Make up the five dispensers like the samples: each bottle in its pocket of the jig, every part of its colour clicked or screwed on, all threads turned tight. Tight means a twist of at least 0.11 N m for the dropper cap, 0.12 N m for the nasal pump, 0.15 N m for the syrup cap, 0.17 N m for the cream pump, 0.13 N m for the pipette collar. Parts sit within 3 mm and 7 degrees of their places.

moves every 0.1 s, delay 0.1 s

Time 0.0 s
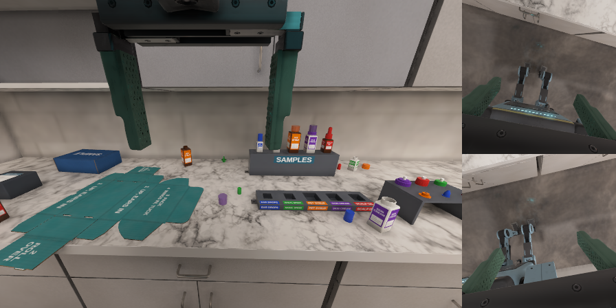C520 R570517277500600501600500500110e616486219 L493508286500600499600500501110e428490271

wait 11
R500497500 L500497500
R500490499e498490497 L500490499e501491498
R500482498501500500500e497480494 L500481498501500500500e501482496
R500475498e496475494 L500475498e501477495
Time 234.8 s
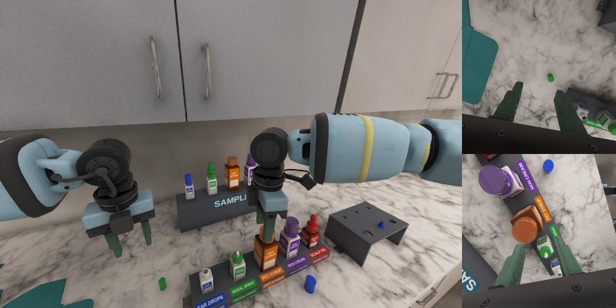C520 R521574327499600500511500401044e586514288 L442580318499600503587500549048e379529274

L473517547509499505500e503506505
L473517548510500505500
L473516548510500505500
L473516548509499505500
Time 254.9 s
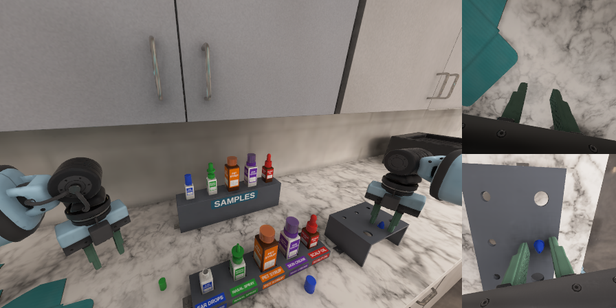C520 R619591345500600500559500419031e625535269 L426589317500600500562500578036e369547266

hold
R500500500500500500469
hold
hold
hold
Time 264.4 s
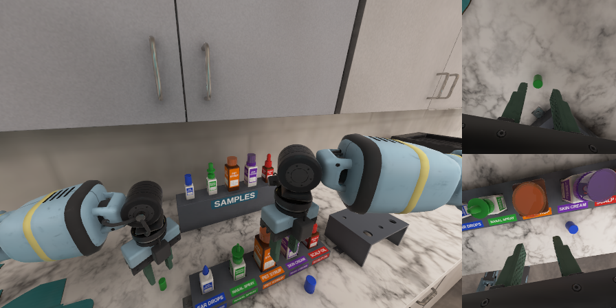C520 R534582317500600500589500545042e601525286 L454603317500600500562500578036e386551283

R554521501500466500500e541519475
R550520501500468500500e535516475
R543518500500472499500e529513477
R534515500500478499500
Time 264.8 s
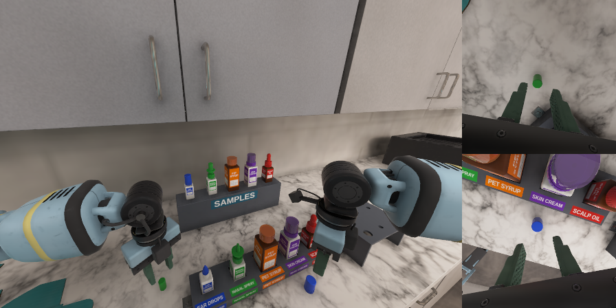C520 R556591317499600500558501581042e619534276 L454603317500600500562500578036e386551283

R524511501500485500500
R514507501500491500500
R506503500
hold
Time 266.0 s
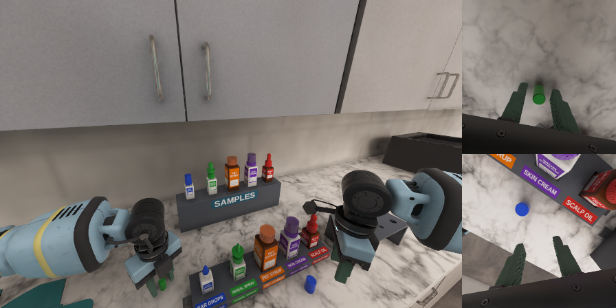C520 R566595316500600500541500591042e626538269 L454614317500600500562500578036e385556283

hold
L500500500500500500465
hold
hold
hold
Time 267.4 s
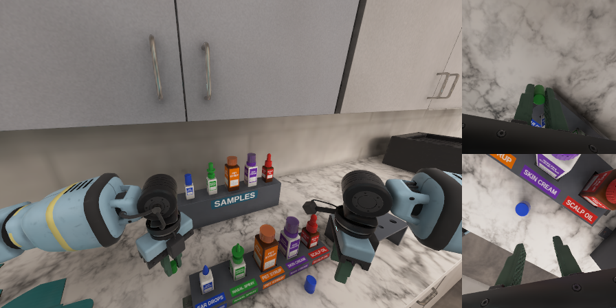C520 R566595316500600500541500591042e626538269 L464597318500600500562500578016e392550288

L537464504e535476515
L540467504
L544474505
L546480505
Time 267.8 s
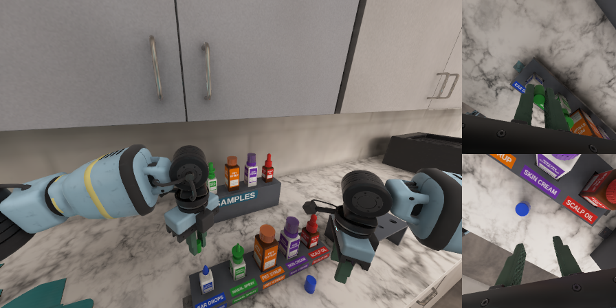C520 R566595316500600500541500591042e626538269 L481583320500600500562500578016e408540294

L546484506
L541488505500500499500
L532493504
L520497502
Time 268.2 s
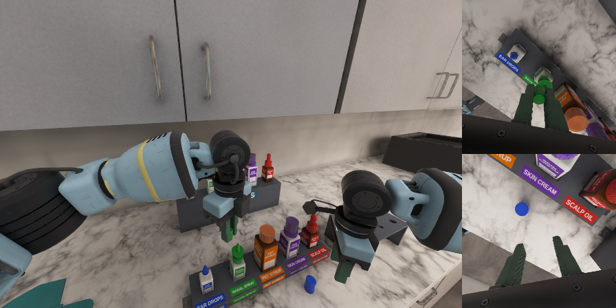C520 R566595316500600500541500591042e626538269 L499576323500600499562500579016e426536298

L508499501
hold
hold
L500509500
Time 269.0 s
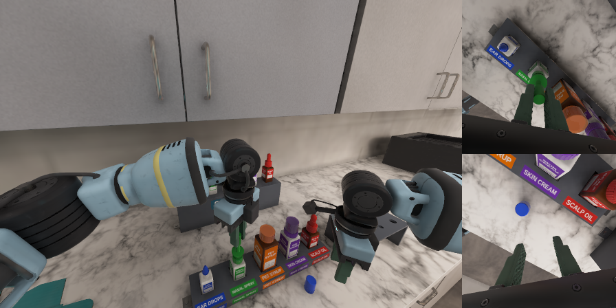C520 R566595316500600500541500591042e626538269 L503583323500600500562500579016e431539299

L500511500
L500511501
L500511500
L500507500
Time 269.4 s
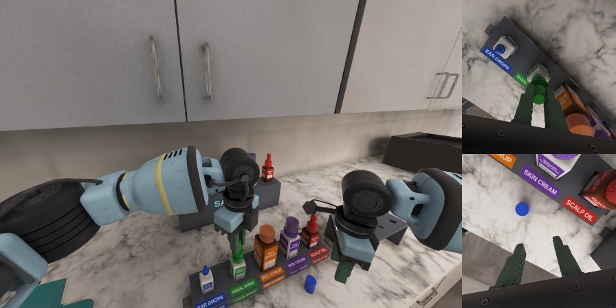C520 R566595316500600500541500591042e626538269 L503587323500600500562500579016e430541299

L500502500
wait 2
L500505500
L500508500
L500510500
L500513501
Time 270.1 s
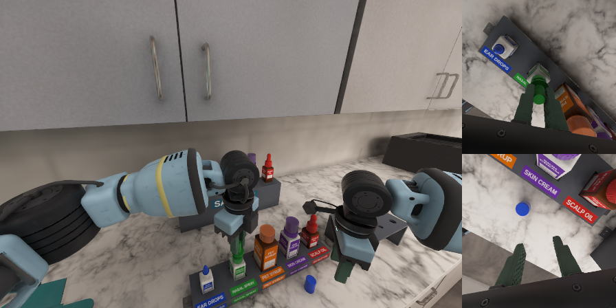C520 R566595317500600500541500591042e626538270 L503588323501600500562499579016e430542300

L500515501
L500516501
hold
L500515501
L500511501
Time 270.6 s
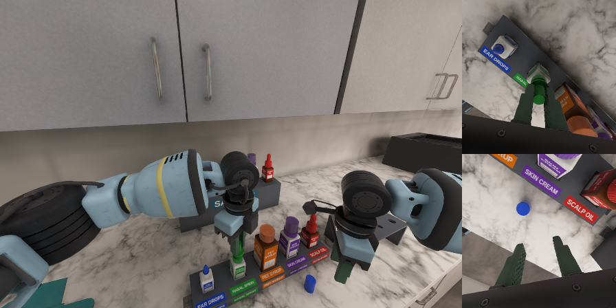C520 R566595317500600500541500591042e626538270 L503588324501600500562499579016e430542300

L500506501
L500501501
L500497501
L500495500
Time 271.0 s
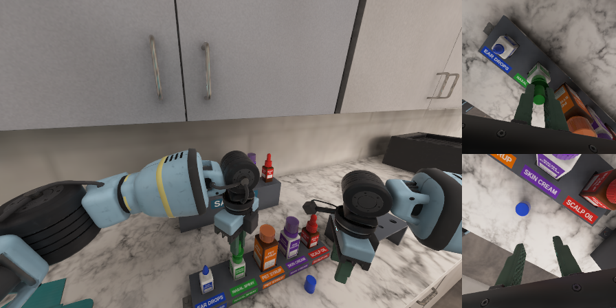C520 R566595316500600500541500591042e626538269 L503588323500600500562500579016e430542299

L500494500
hold
hold
hold
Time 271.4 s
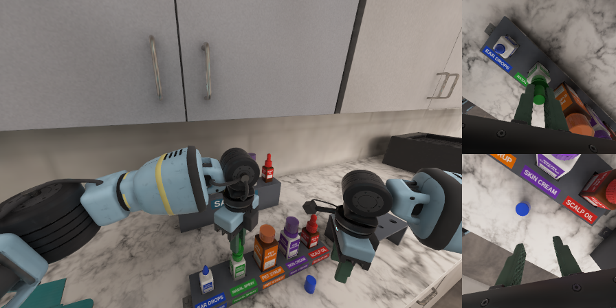C520 R566595316500600500541500591042e626538269 L503586323500600500562500579016e431541299

L500506500
L500510500
L500508500
hold
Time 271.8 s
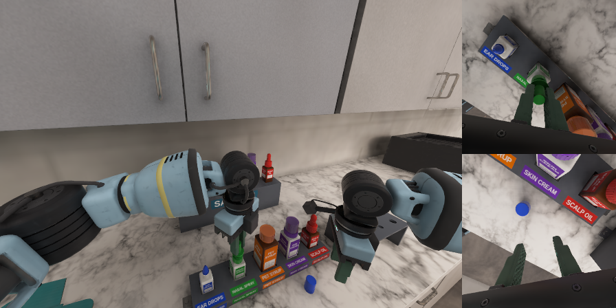C520 R566595317500600500541500591042e626538269 L503588323500600500562500579016e431542300

hold
L499505501500500500518
hold
L500503500
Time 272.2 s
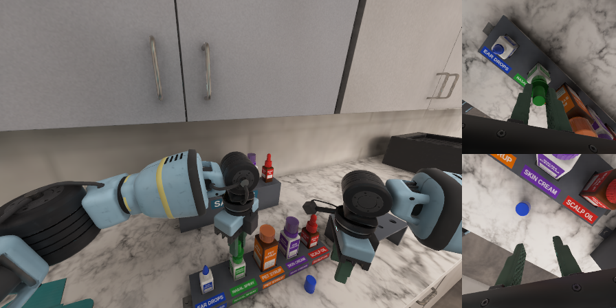C520 R566595316500600500541500591042e626538269 L503590323500600500562500579034e430543299

hold
L500497500
L500487500
R499501500 L499475500
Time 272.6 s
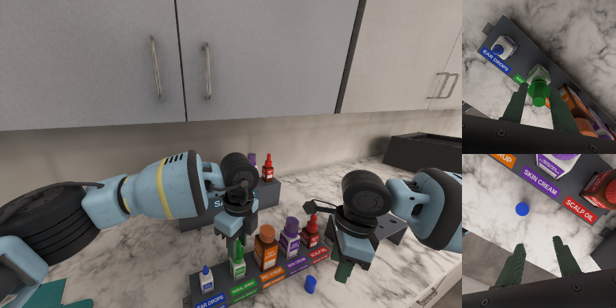C520 R566595316500600500541500591042e626538269 L503588323500600500562500579034e430542300

R492502501 L495472500
R483504502 L488476500
R474507503 L473484500
R470509504 L459492500e464495494
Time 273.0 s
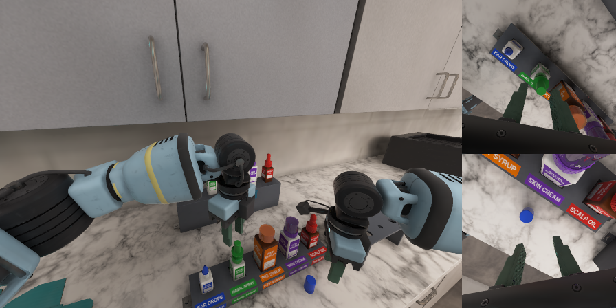C520 R561596317500600500541500591042e623538272 L499578323500600500562500579034e429537299

R474509503 L449499500
R481507502 L445502500
R491504501 L444505499
L444507499500500501500
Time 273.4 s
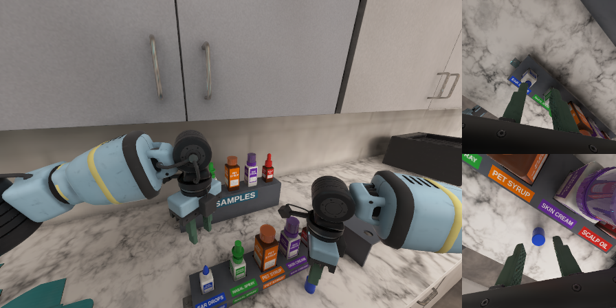C520 R551599318500600500541500591042e617539279 L477577323501600500562499579034e410537295

R500500500 L444509500
L445510500
L445511500e460507474
L445511500e463505472
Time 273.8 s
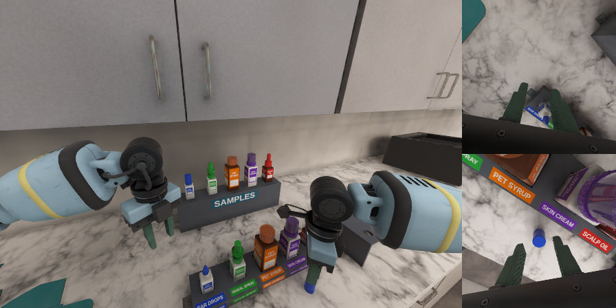C520 R551599318500600500541500591042e616539279 L453581322500600500562500578034e391541286

L446513499
L449515499
L460515500
L472512500
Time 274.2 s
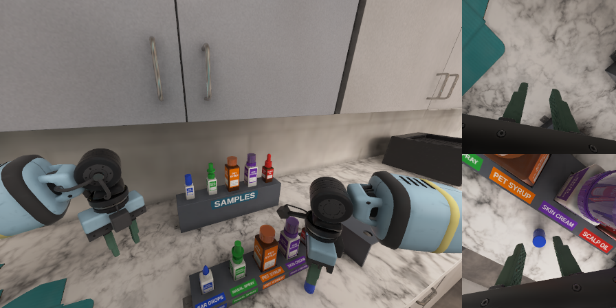C520 R551600319500600500541500591042e616539279 L431587322500600500562500579034e376545274

L486508500
hold
hold
hold
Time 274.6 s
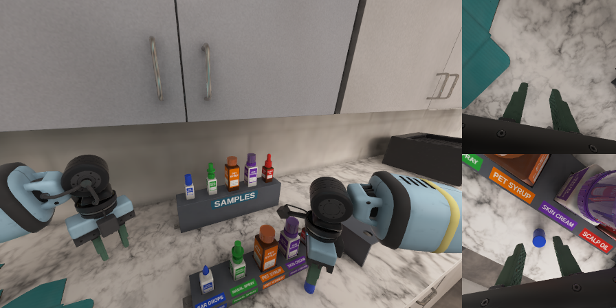C520 R551600319500600500541500591042e616539279 L425590322500600500562500578034e371547269

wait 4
L501500500
hold
hold
hold
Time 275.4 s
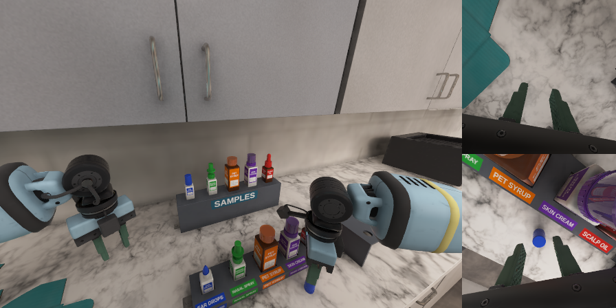C520 R551600319500600500541500591042e616539279 L426590322500600500562500578034e372547269

R502509498
R505518497
R505523497 L500500500
R502523499e500507501
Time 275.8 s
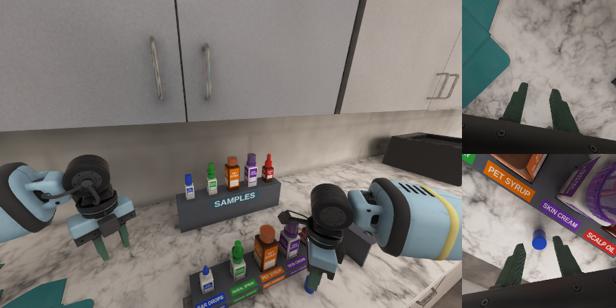C520 R552606318500600500541500591042e617542279 L426590322500600500562500578034e372547269

R500521500
R500516500
R500509500
hold
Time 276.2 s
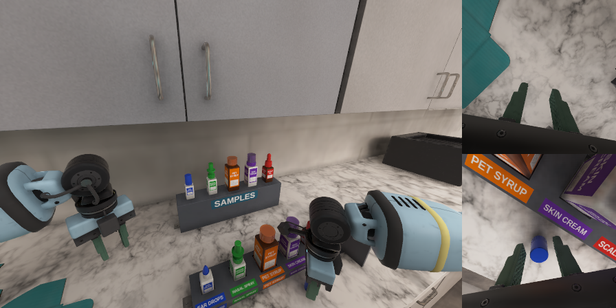C520 R552613317500600500541500591042e617544279 L426589322500600500562500578034e372547269

hold
hold
R500500500500499500478
hold
R500500500500500500500
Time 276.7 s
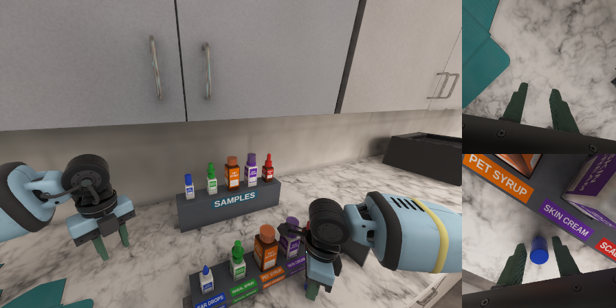C520 R552613317500600500540500592032e617544279 L426590322500600500562500578034e372547269

hold
R499493500500499500500
R497483500500497500495
R490472500500491500500
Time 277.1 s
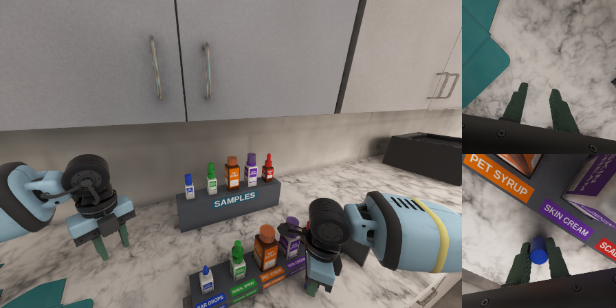C520 R552612317500600500540500592023e617544279 L426590322500600500562500578034e372547269

R481465500500483500500
R472460500500475500500e480479512
R465458499500469500500e473477515
R462458499500466500500e469479516
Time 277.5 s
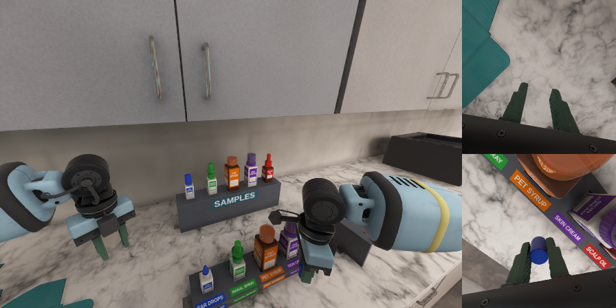C520 R544598317500600500517500599023e612538282 L426590322500600500562500578034e372547269

R462461500500466500500e467483516
R462467500500466500500e467486514
R463476499500467500500e468490513
R463484499500467500500e465493513
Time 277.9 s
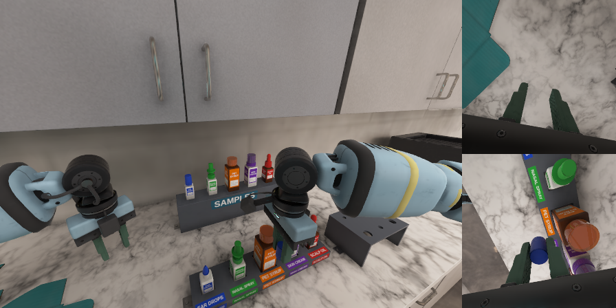C520 R528581317500600500467500594023e599530289 L426590322500600500562500578034e372547269

R461486500500466500500e464495512
R460491499500465500500e464498511
R460494499500465500500e464499509
R460499500500464500500e464502508
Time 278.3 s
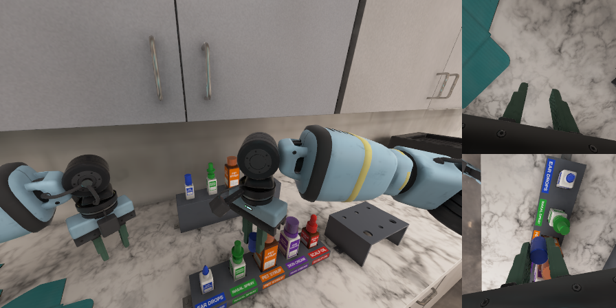C520 R511575317500600500425500566023e583528294 L426590322500600500562500578034e372547269

R461509500500464500500e464508508
R462514500500466501500e466510506
R465517499500469501500
R471515499500474501500
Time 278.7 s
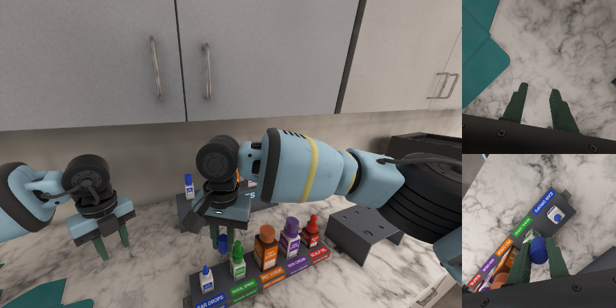C520 R494577317500600500402501520023e567530297 L426590322500600500562500578034e372547269

R479511500500481500500
R487507500500489500500
hold
R499501500500499501500
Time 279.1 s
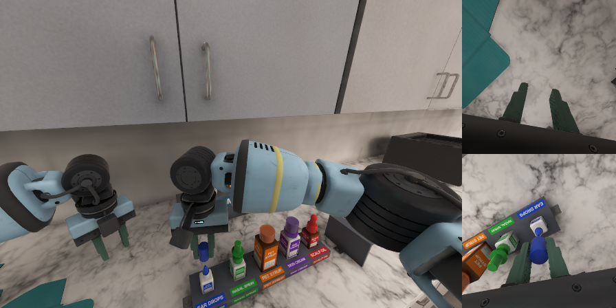C520 R485582317501600500400500490023e558534298 L426590322500600500562500578034e372547269

hold
R500500500500500500500
R501505499
R502513497
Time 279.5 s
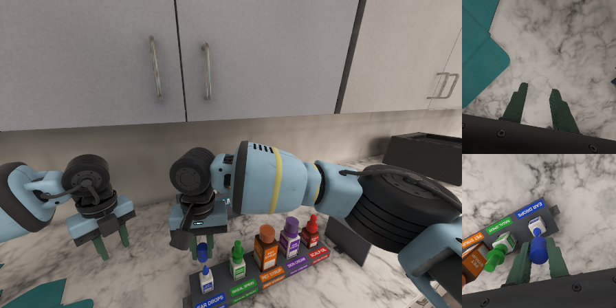C520 R484582317500600500401500489023e558534298 L426590322500600500562500578034e372547269

R503520497
R502522499
R501520500e502507501
R500514500
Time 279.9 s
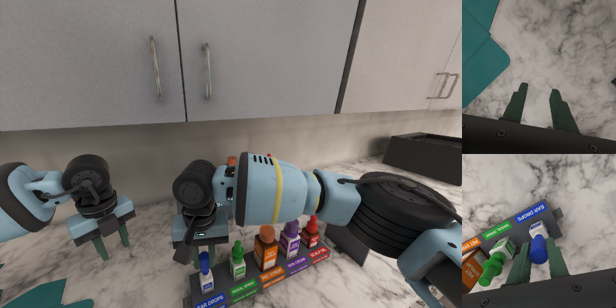C520 R485590316500600500401500489023e559538299 L426590322500600500562500578034e372547269

R500510500
R500510500
R500510500
hold
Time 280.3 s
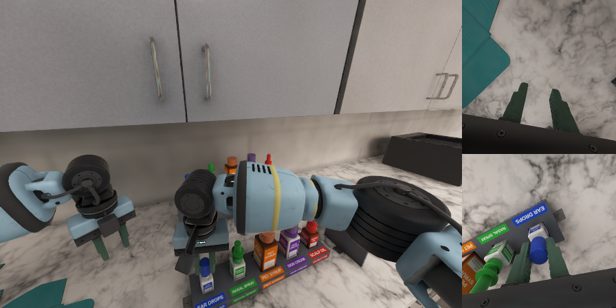C520 R485594317500600501401500489023e559540300 L426590322500600500562500578034e372547270

hold
R500505500
R500500500
R500495500
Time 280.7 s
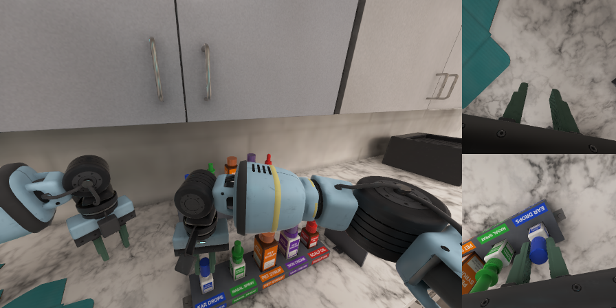C520 R485594316500600500401500489023e559540299 L426590322500600500562500578034e372547270

R500492500
R500493500
hold
hold
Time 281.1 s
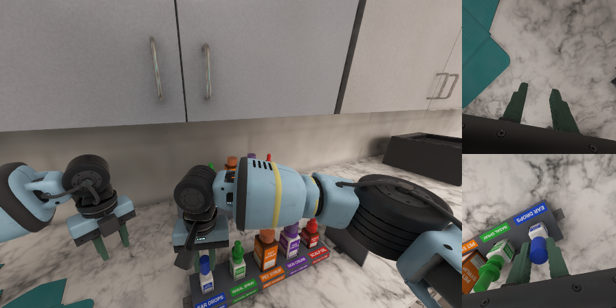C520 R485591316500600500401500489023e559539299 L426590322500600500562500578034e372547269

hold
R500505500
R500509501
R500511501
R500510500
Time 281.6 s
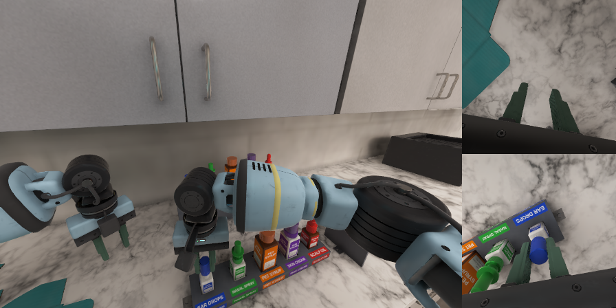C520 R485593317500600500401500489023e559540299 L426590322500600500562500578034e372547269

R500506500
hold
R500503500
hold
R500503500500503500500
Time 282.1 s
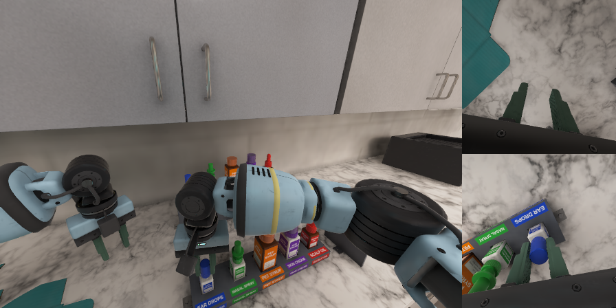C520 R485596317500600500401500489023e559541300 L426590322500600500562500578034e372547269

R500502500500521500500e500497500
R500502500500541500500
R499502500500551500500
R499502500500553500500e498494499
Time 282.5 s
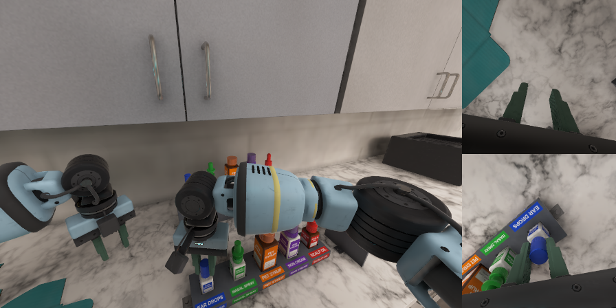C520 R485595317500600500402500519023e560540299 L426589322500600500562500578034e372547269

R499502500500553500500
R499502501500553500500
R500502501500553500500e500495499
R500502501500554500500
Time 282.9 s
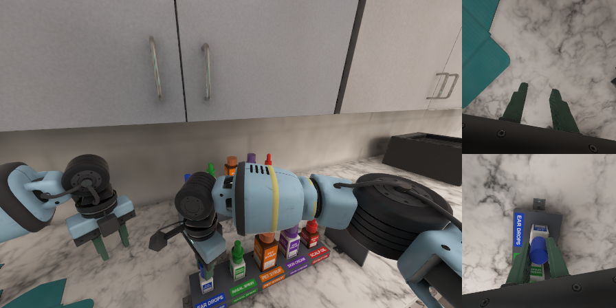C520 R485595317500600500444500583023e559538299 L426590322500600500562500578034e372547269

R500502501500553500500
R500502501500553500500e500495499
R500502501500553500500
R500502501500553499500
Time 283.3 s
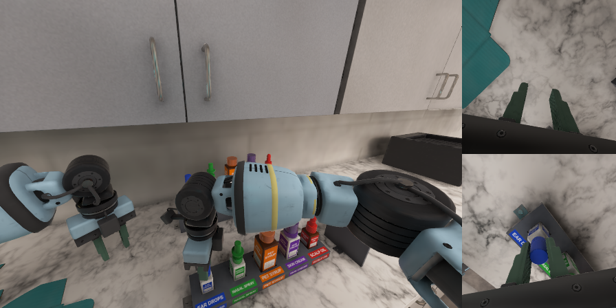C520 R485596317500600500528500596023e559536299 L426590322500600500562500578034e372547269

R501502501500553499500e499495499
R501503502501553500500
R502503501501553500500e501491498
R502503501500553499500
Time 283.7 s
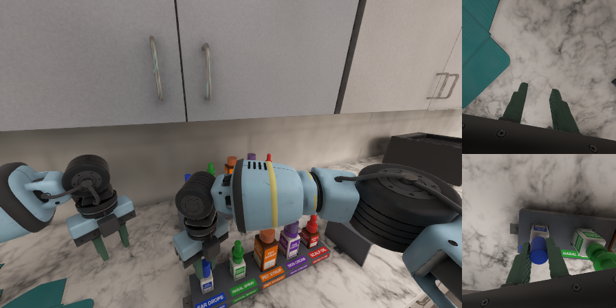C520 R485595317500600500588500548023e559533298 L426590322500600500562500578034e372547269

R501503501500552499500
R502503501500553499500e500492498
R502503501501553499500
R502503501501553499500
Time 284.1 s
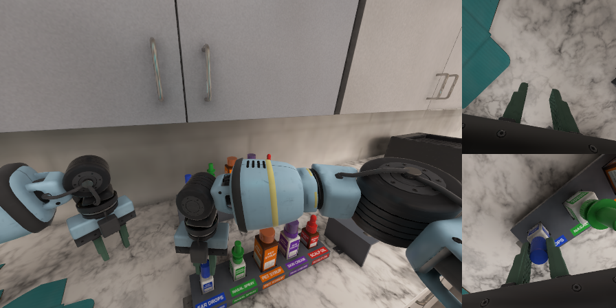C520 R485596317499600500598501482023e558530298 L426590322500600500562500578034e372547269

R503503500500553499500e497490497
R503503500500553499500
R502503500500553499500
R502503500500549499500
